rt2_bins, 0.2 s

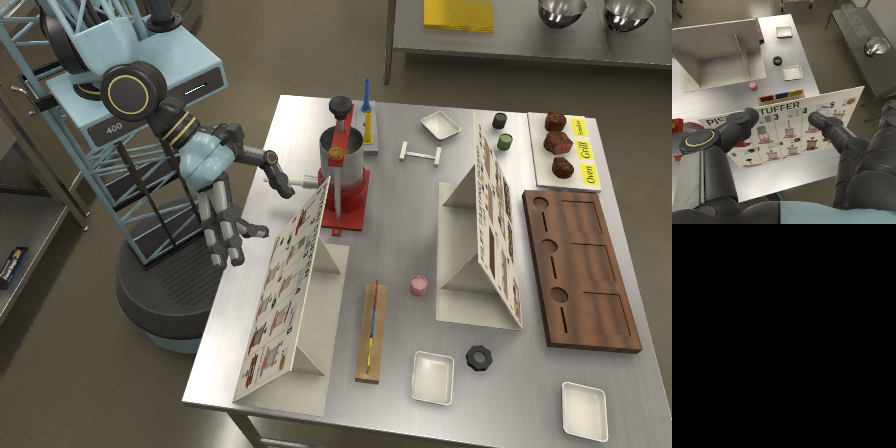R 640 54 375, 64 33 -69, 46 -89 -1, 68, tips 0 -47 176, 30 124 157, 0 44 178, -30 125 157. Base. Camera 1113 -168 1024, -47 36 -81, 63 77 -2

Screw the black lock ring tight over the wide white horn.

0 128 128 128 128 128 128 142 128 128 128 128 128 128 128 128 128 128 128 128 174 130 151
